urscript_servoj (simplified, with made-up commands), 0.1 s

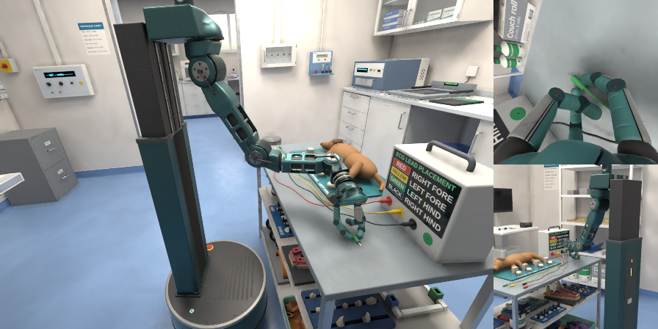R joints 13 24 68 -71 -67 -100, 540 -282 22, 11 -55 -83, -17 81 -56, 27, tips 0 30 107, 16 9 153, -15 9 153. Torso joints 622. Base. Camera 266 -830 518, -8 91 -42, 100 6 -5
servoj([0.2278, 0.4201, 1.1901, -1.2467, -1.1721, -1.7379])
rq_move(208)
set_thumb([0.000, 0.030, 0.107])
set_index([0.016, 0.009, 0.153])
set_middle([-0.015, 0.009, 0.153])
set_torso([0.622])
set_base([0.000, 0.000, 0.0000])

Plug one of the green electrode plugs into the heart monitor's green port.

rq_move(229)
set_thumb([0.000, 0.029, 0.107])
set_index([0.007, 0.004, 0.153])
set_middle([-0.007, 0.004, 0.153])
set_base([0.000, 0.000, 0.0007])
